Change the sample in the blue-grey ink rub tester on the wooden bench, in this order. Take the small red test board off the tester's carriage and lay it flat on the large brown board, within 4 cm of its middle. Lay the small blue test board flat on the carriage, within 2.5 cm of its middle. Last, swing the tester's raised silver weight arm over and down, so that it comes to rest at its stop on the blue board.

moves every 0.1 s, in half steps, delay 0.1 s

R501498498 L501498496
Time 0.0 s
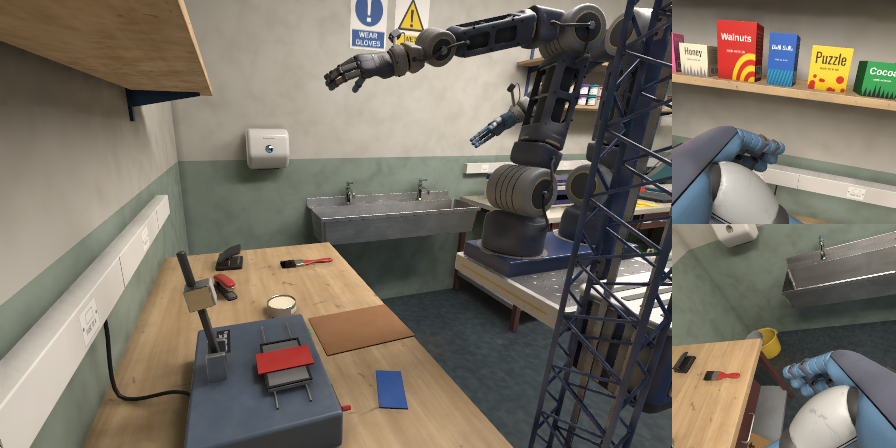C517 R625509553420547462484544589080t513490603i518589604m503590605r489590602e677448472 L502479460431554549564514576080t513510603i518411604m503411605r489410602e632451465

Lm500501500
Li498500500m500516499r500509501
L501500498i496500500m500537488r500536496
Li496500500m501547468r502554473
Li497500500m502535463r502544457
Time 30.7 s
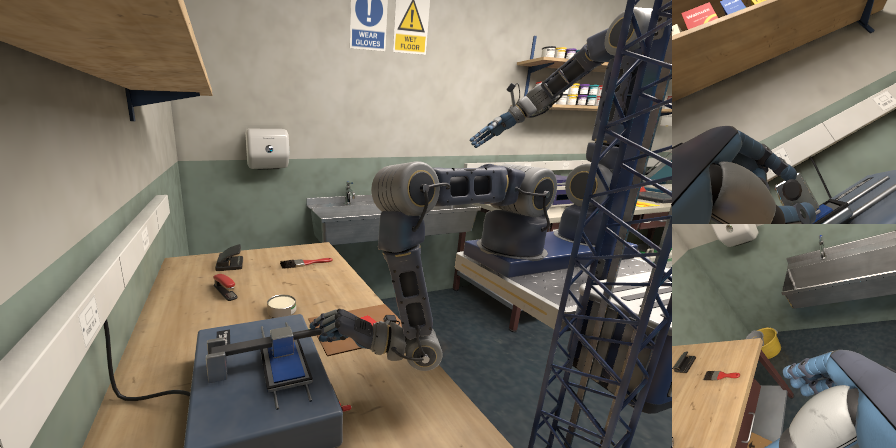C517 R625508553420547462484544589080t513490603i518589604m503590605r489590602e677447472 L491608408415547525551584516017t511482604i513442606m505463553r492464548e532531409

L544464513i500493499m500501506r500501505e527462464
L539444511t501501500m500500504e534444462
L531434508i500503501r500501503e528434479
L521432506e520434497
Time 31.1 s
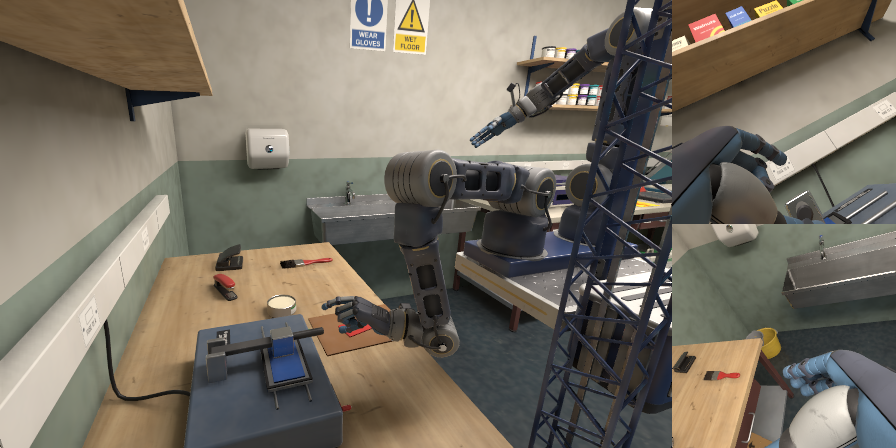C517 R625508553420547462484544589080t513490603i518589604m503590605r489590602e677448472 L500601411415547525551584516039t512495604i513424605m505464561r492466554e537523401

L514444503r500500501e512446507
L508462501
L503480499
hold
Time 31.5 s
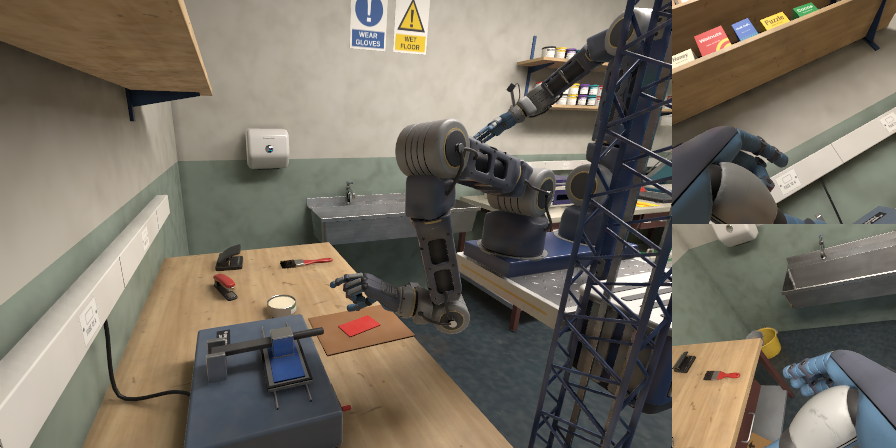C517 R625508553420547462484544589080t513490603i518589604m503590605r489590602e677448472 L503589413415547525551584516038t513495605i513425606m505464562r492466555e541511402

hold
hold
hold
hold
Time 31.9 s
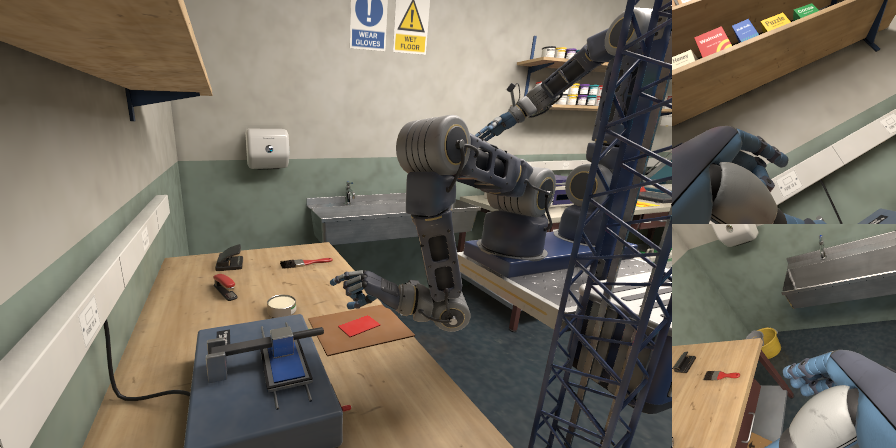C517 R625508553420547462484544589080t513490603i518589604m503590605r489590602e677448472 L503589412415547525551584516038t513495605i513425606m505464562r492466555e541511402

hold
hold
hold
hold
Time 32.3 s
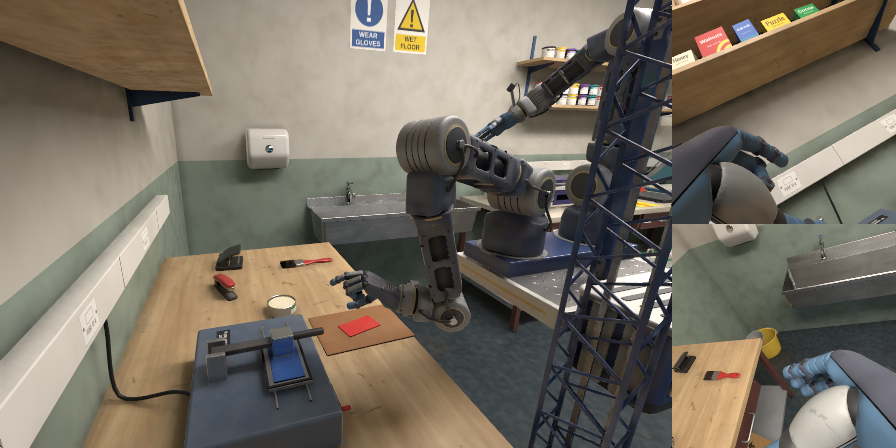C517 R625508553420547462484544589080t513490603i518589604m503590605r489590602e677448472 L503589412415547525551584516038t513495605i513425606m505464562r492466555e541511402

done
